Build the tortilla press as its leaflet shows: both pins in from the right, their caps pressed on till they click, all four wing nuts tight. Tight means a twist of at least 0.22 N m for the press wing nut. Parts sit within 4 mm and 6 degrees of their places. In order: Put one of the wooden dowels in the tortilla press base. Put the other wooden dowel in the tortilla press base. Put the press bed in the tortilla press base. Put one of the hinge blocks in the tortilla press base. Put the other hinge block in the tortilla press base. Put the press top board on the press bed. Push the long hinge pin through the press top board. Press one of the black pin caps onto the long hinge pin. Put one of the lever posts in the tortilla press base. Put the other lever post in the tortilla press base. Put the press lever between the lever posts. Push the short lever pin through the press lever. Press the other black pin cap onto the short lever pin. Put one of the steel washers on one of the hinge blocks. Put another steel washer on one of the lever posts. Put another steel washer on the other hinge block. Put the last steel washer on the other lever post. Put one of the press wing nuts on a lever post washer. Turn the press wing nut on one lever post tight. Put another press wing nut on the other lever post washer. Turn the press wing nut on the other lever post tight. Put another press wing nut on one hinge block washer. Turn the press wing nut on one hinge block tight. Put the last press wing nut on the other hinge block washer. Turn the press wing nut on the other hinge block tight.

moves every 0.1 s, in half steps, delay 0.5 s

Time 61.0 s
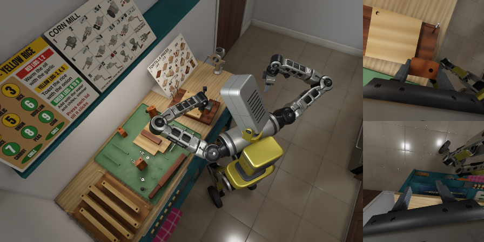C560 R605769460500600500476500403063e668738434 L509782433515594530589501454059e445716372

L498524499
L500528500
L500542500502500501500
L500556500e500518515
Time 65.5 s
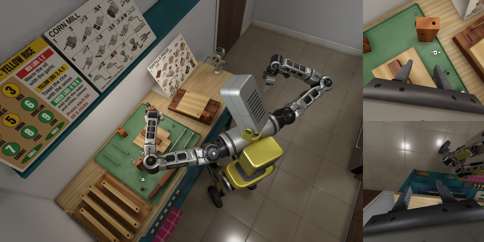C560 R605769460500600500476500403063e668738434 L416791420481590538595507529054e435737327

L394504486510476503500
L396504487512476503500
L396506487512478503500
L414512488510482503500
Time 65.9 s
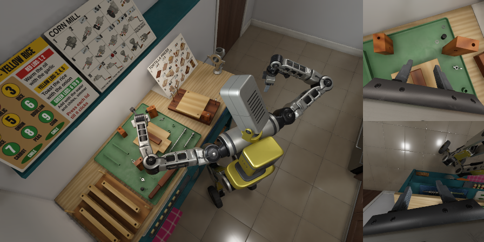C560 R605769460500600500476500403063e668738434 L392792416473588540588505547054e435738329

L445524495508488502500
L471524498504492501500
L490514499
hold
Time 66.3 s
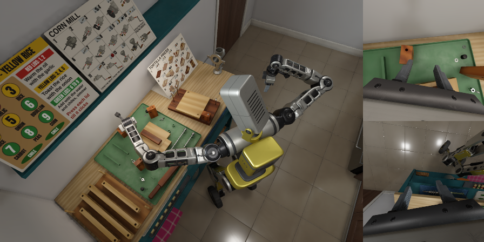C560 R605769460500600500476500403063e668738434 L369794413465584541578502563054e434739337

hold
hold
L501526502
L502550501502502501500
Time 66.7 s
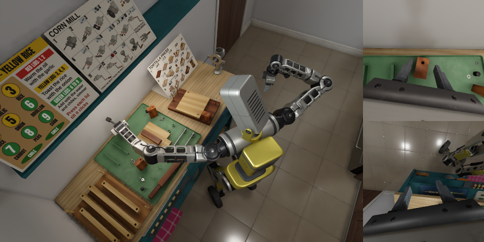C560 R605769460500600500476500403063e668738434 L358797411461582541572500569054e433741342

L502552501
L500538500
L500520500
hold
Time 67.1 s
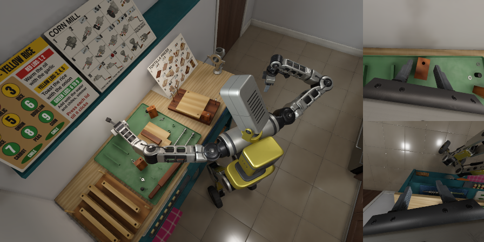C560 R605769460500600500476500403063e668738434 L358800412460582541572500569054e433741343

L500500500
L500500500500500500460
L500500500500500500460
L500500500500500500461
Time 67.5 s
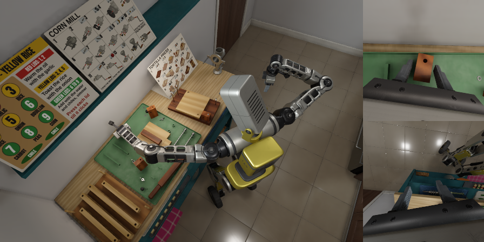C560 R605769460500600500476500403063e668738434 L358809412461582542573500569054e433745344

hold
L502494501
L506468502
L513442504498502501500
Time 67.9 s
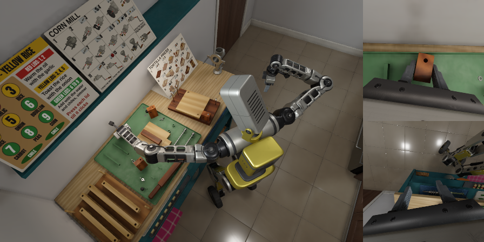C560 R605769460500600500476500403063e668738434 L358809412460582542573500569035e433745344

L535446510489512501500
L551466517483524501500
L563484520479530500500
L571490522479532500500
L574492523481534501500
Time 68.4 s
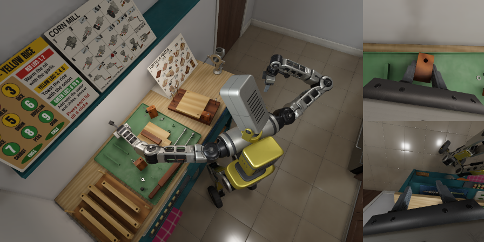C560 R605769460500600500476500403063e668738434 L359804412460582542573500569035e433742341

L574492523482534499500e502484501
L573492523482532499500
L574492523482532499500
L574494523482534497500
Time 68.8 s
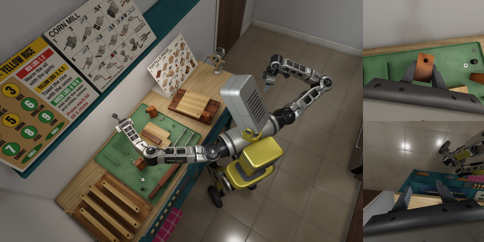C560 R605769460500600500476500403063e668738434 L369798415466586538582508556035e434739339

L573492523484536498500
L573492523484536498500
L574492523485534496500
L574492523487534494500e503482526
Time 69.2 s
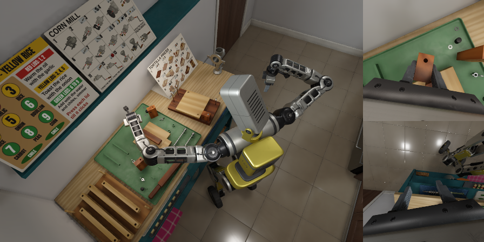C560 R605769460500600500476500403063e668738434 L387796421475592532595515529035e434736340

L574492523489536495500
L573490523489536495500
L573492521489536495500
L574492523489536495500
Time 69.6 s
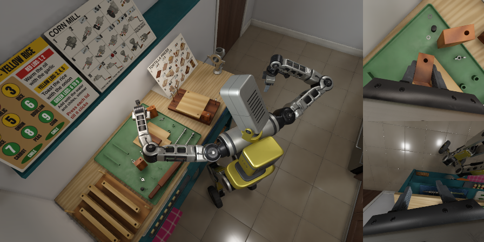C560 R605769460500600500476500403063e668738434 L404794426485596525599516500035e434734344

L574492523490536493500
L573490521490534491500
L573490521492534492500
L573490523494536492500e511488536
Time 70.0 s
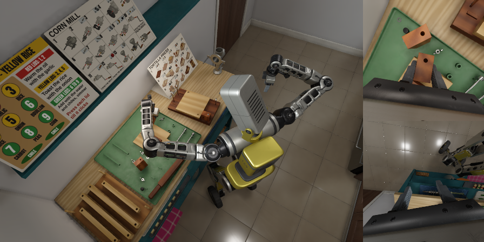C560 R605769460500600500476500403063e668738434 L420792431495598519595511472035e435731350

L573490523494536490500e513486541
L573490523494536490500
L573490523494536490500
L573492521497536489500
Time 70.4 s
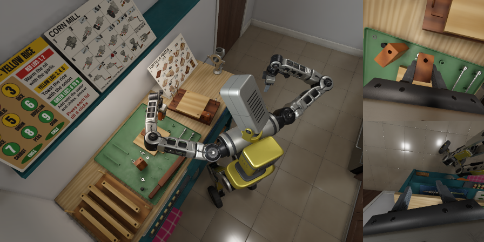C560 R605769460500600500476500403063e668738434 L437790435504599512585503447035e437729358

L573490521497536487500
L575490521497536487500
L574490523499534487500
L573490523499534487500
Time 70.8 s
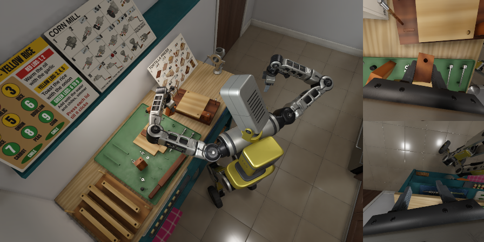C560 R605769460500600500476500403063e668738434 L453788440513599505566495425035e440727368

L573490523500536485500
L573490523502534484500e527502543
L573490521502534484500
L573488521502534484500
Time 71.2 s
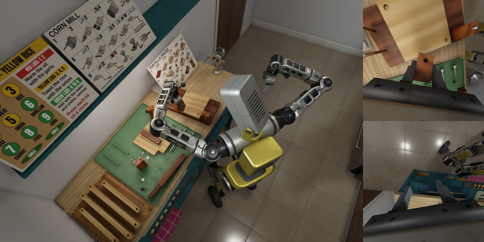C560 R605769460500600500476500403063e668738434 L470786445523597497542488410035e444728377

L573488523502534484500
L573490523505532483500
L574490523505532483500
L573488521505532481500
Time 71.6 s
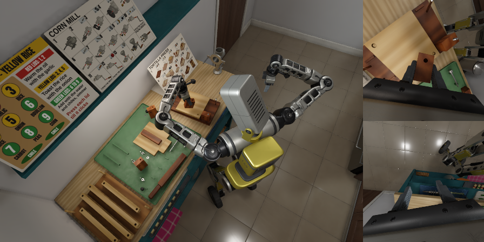C560 R605769460500600500476500403063e668738434 L486784450532594490515485402035e450729387

L573488521505532481500
L571490522507532481500
L569492522507530481500
L553504517506522485500
